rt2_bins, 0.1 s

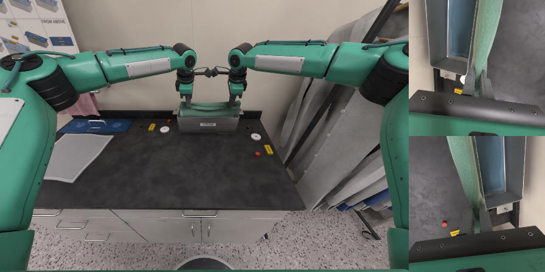R 727 -129 228, 22 0 -97, 97 -1 22, 10. L 725 71 227, 22 1 -98, -98 1 -22, 8. Base. Head 0 41. Camera 141 0 538, 75 0 -66, 0 -100 0

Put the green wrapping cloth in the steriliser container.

0 138 129 130 129 127 128 243 139 129 130 128 126 128 245 128 128 128 128 128
